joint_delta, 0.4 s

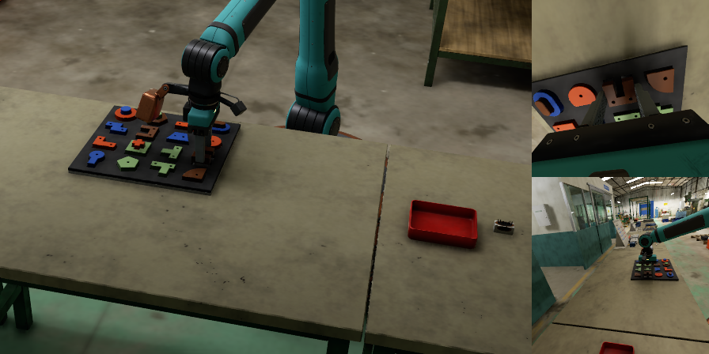R joints 25 4 105 0 70 72, 630 -261 41, 0 0 -100, 99 -12 0, 49. Camera 2238 -70 1040, -84 -2 -55, -7 100 6

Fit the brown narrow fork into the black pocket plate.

R499501504500495501490
